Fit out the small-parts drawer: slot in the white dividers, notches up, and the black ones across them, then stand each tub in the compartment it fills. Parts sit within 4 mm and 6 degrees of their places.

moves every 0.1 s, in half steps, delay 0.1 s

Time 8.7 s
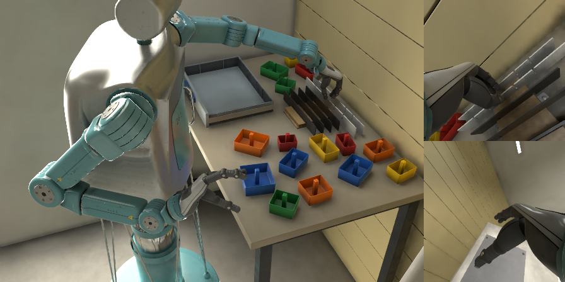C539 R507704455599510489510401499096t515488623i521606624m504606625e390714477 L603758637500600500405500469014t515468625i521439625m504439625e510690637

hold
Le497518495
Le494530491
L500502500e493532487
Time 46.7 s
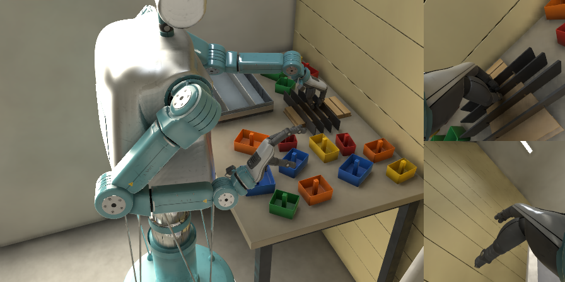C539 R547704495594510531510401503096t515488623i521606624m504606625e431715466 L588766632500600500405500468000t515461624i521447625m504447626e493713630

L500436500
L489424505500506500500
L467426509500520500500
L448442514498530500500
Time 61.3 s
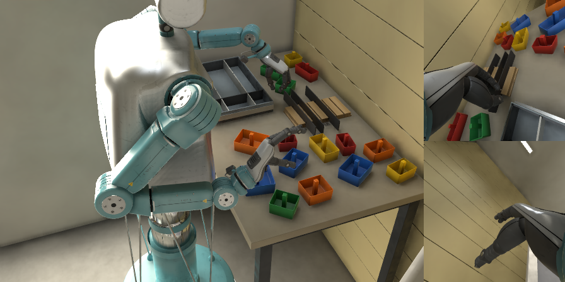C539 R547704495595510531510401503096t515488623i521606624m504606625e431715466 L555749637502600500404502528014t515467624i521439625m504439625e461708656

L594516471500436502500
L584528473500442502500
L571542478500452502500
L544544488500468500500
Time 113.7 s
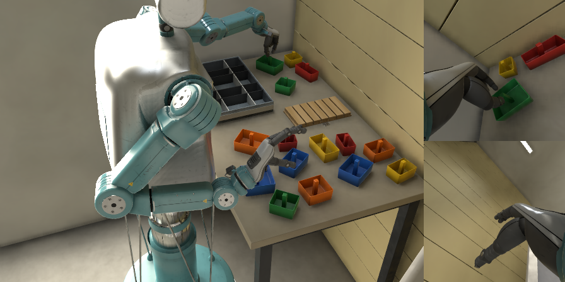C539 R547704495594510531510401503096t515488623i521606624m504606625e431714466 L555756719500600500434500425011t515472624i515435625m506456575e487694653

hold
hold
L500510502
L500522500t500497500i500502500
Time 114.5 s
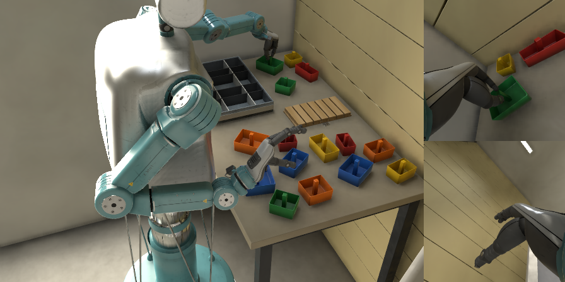C539 R547704495594510531510401503096t515488623i521606624m504606625e431714466 L554760719500600500434500425006t515467625i515438625m506456575e490692652

Lt500495500i501505500
Lt500498499i500503499
Lt500494497i500506497m500500498
Lt500490496i501510496m500500497
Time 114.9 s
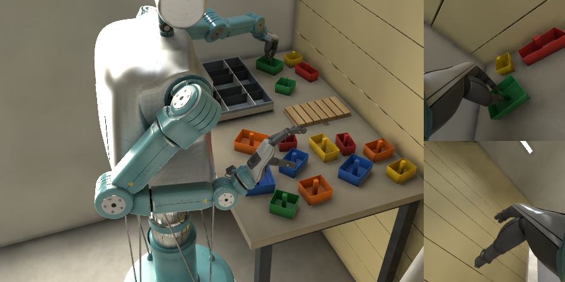C539 R547704495594510531510401503096t515488623i521606624m504606625e431714466 L554761719500600501434500425002t515465625i516440626m506456575e491690651

L500498500t501489497m500500497
L500488502t501490497m500500497
L498474502m500500497
L496450501500498500500m500500497
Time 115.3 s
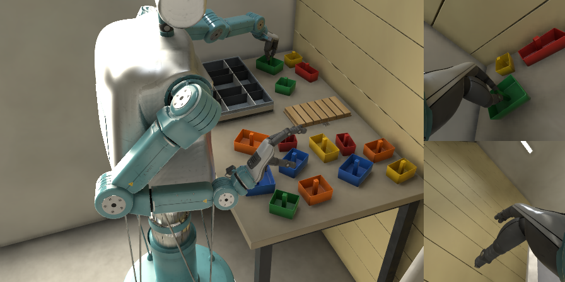C539 R547704495594510531510401503096t515488623i521606624m504606625e431714466 L554760719499600500434500425001t515464624i516441625m506456571e490692652

L489430496498494500500m500500497
L464426496496484499500e432526525
L437434493494472499500m500500497
L417452487492460500500
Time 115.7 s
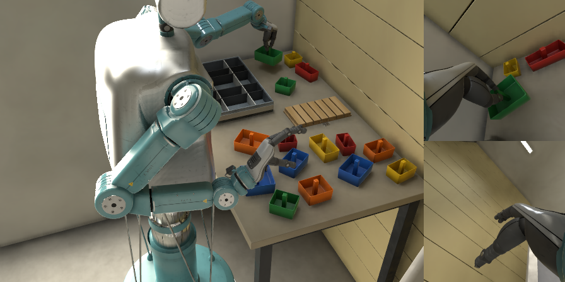C539 R547704495594510531510401503096t515488623i521606624m504606625e431714466 L551747719500600499438499421001t515464624i516441625m507456568e479698655

L405470488491454498500m500500497
L399486487489452498500
L397496488489452498500
L397500488489450498500m500499498
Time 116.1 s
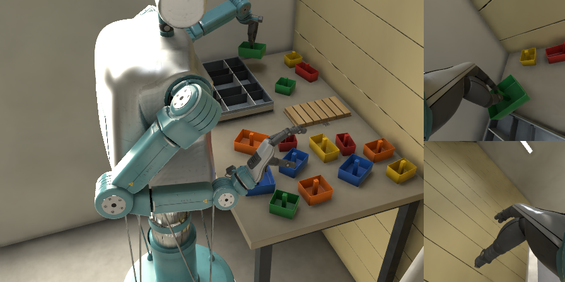C539 R547704495594510531510401503096t515488623i521606624m504606625e431715466 L532740716502600494466495406001t515464624i516441625m507456564e461704658

L397502488491450496500
L397502488491450496500
L397504488491452496500
L406506490493456495500
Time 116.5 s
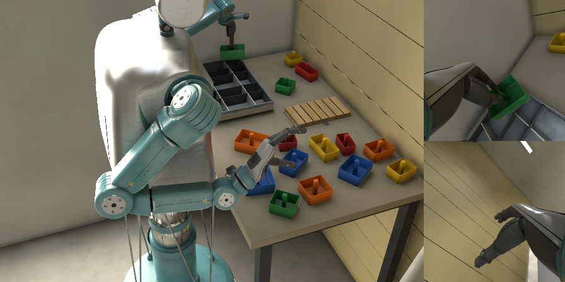C539 R547704495594510531510401503096t515488623i521606624m504606625e431714466 L510740713508599489501489401001t515464624i516441625m507455563e445709657

L420510491495462495500
L445512494495472497500
L469510497498484498500
L487506499
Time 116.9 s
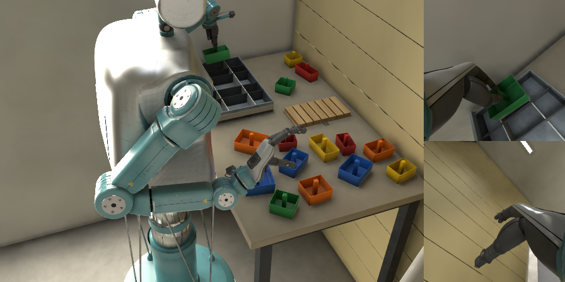C539 R547704495594510531510401503096t515488623i521606624m504606625e431714466 L494742711515598488527485405001t515464624i516441625m507455563e436713653

hold
hold
L500514500497498503500
L500526502494496501500
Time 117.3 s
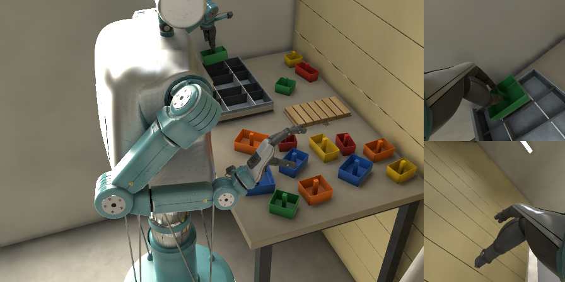C539 R547704495594510531510401503096t515488623i521606624m504606625e431714466 L492742711516598489529484406001t515464624i516441625m507455563e435713652

L502528500494496501500
L500524500498498500500
L495514503
L489506505
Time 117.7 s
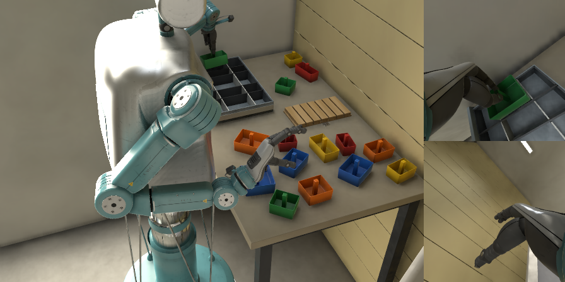C539 R547704495594510531510401503096t515488623i521606624m504606625e431714466 L492748711515598486532482407001t515464624i516441625m507455563e436714651

L492504502503500503500
L502508498506500507500
L511516494509500512500
L516526490512500518500
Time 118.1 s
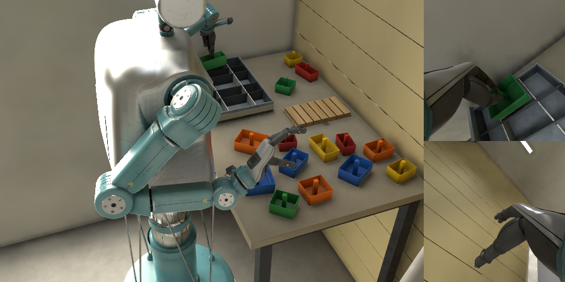C539 R547704495594510531510401503096t515488623i521606624m504606625e431714466 L491749712513598488532485407001t515464624i516441625m507455563e436715651

L516538488512500518500
L514544491509500514500
L509536494506500509500
L503526497
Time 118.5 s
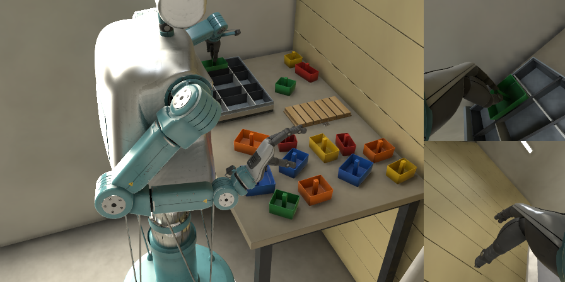C539 R547704495594510531510401503096t515488623i521606624m504606625e431714466 L494757710501600496533496406001t515464624i516441625m507455563e440716650

L500512500
hold
hold
Lt501495499i501504499
Lt500501500i500501500
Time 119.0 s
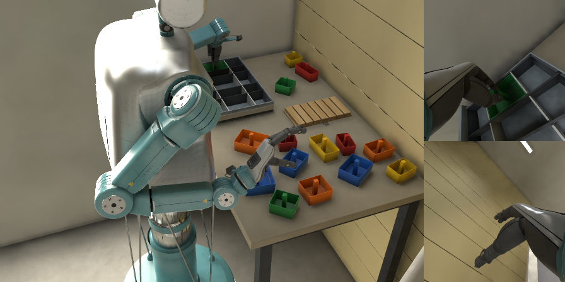C539 R547704495594510531510401503096t515488623i521606624m504606625e431714466 L494760710499600497533498406002t515464624i516441625m507455563e440717649

Li500499500
Lt500501500i500498500
Lt500501500i500497500
Lt500502500
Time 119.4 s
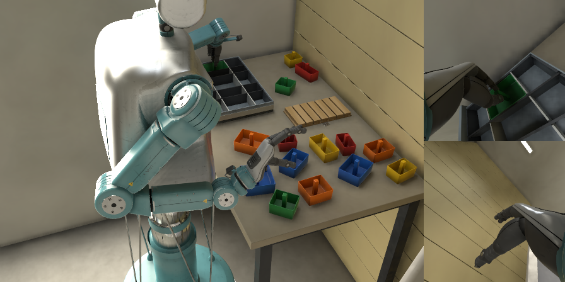C539 R547704495594510531510401503096t515488623i521606624m504606625e431714466 L494760710499600497533497406005t515466624i516439625m507455563e440717649

Lt500504500i499498500
hold
Rm500497500 L500498500t500503500i500498500m500500502
Ri498500500m500480498 Lm500501507
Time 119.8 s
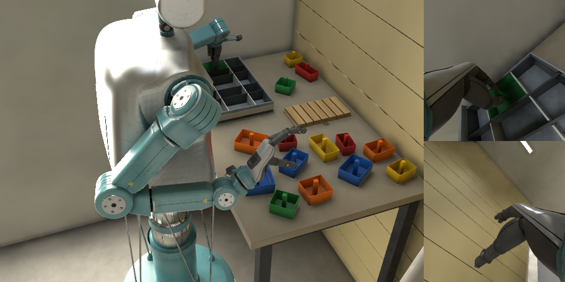C539 R547704495594510531510401503096t515488623i521606624m504606625e431714466 L494760710499600497533497406010t515470624i515437625m507455563e440717649

Ri496500500m500453483 Lm500501505
Ri495500500m502445459 Lm500501507
Rm502463455 Lm499500505
Ri498500500m502486469 Lm499500505
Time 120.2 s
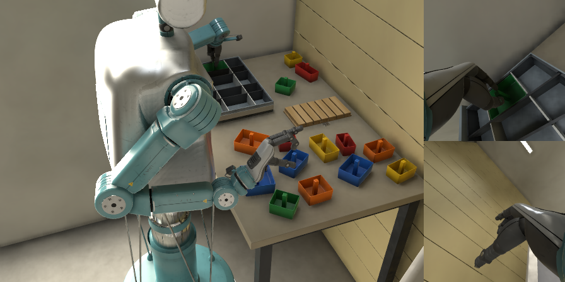C539 R547704495594510531510401503075t515488623i517605624m505550596e431714466 L494760710499600497533497406011t515471624i516435625m507457570e440717649

Li499499500
Rm500499496
hold
L500492500
L500480500
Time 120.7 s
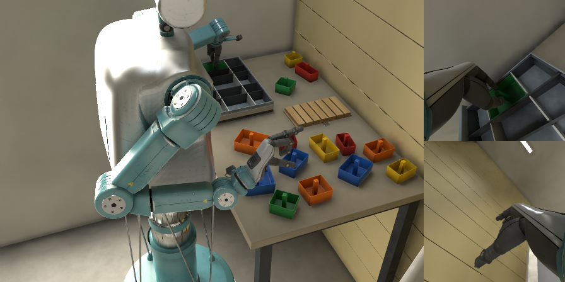C539 R547704495594510531510401503072t515488623i516606624m506543575e431714466 L494760710499600497533497406011t515471624i515434625m506456574e440717649

L507460494500508498500
L516444488502518498500e485482516
L531454473501536496500
L546478457502552491500
